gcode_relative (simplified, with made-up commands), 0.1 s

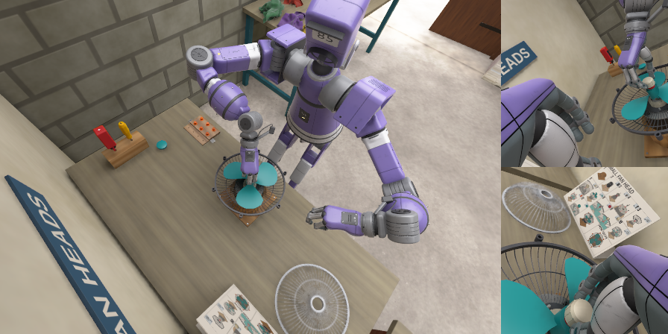R 400 30 221, 0 -1 -100, 70 72 -1, 21, tips 13 28 124, 24 65 125, 6 64 125, -10 42 56. L 420 322 350, 15 -27 -95, -47 83 -31, 28, tips 15 -25 124, 24 -69 125, 6 -68 125, -10 -40 66. Base. Camera 760 291 1040, -41 -30 -86, -70 71 8

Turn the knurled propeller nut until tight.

T1 G91 G1 X-0.2 Y0.3 Z0.0 A0.0 B0.2 C-10.8 S6.8
T2 G91 G1 X0.0 Y0.0 Z0.0 A0.0 B0.0 C0.0 S28.4
